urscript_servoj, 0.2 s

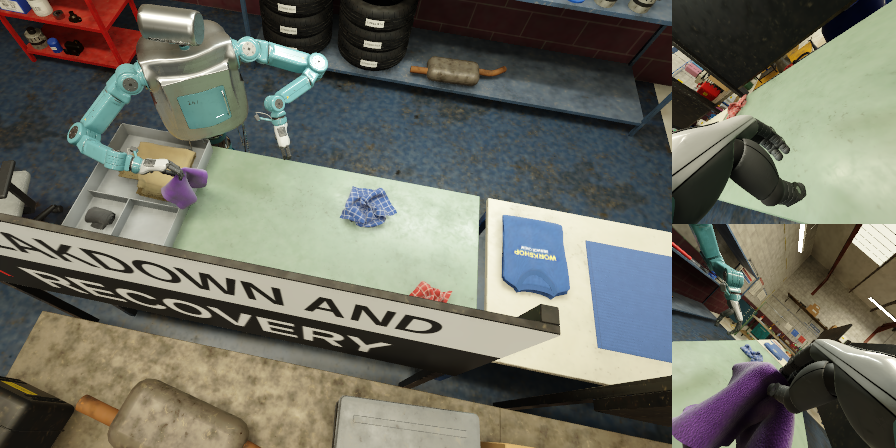R joints 22 58 -11 118 105 -52 -40, 438 -197 262, 24 48 -84, 37 76 54, 0, tips 24 43 122, 23 61 127, 5 54 125. L joints 46 68 -60 139 32 -77 69, 393 251 145, 0 0 -100, -100 1 0, 46, tips 15 -16 124, 21 -77 125, 4 -77 125. Torso joints 356. Base. Camera 1477 -52 1585, -40 23 -89, 41 91 5
servoj([0.3789, 1.0068, -0.1947, 2.0612, 1.8256, -0.9017, -0.6948]) # right
rq_move(255) # right
set_thumb([0.024, 0.043, 0.122]) # right
set_index([0.023, 0.061, 0.127]) # right
set_middle([0.005, 0.054, 0.125]) # right
servoj([0.8017, 1.1896, -1.0466, 2.4334, 0.5610, -1.3463, 1.2102]) # left
rq_move(133) # left
set_thumb([0.015, -0.016, 0.124]) # left
set_index([0.021, -0.077, 0.125]) # left
set_middle([0.004, -0.077, 0.125]) # left
set_torso([0.356])
set_base([0.000, 0.000, 0.0000])

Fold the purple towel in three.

servoj([0.4388, 0.9734, -0.2935, 2.1235, 1.7125, -0.8842, -0.5877]) # right
set_thumb([0.020, 0.071, 0.107]) # right
set_index([0.019, 0.034, 0.114]) # right
set_middle([0.005, 0.044, 0.120]) # right
rq_move(132) # left
set_index([0.021, -0.078, 0.125]) # left
set_middle([0.004, -0.076, 0.125]) # left
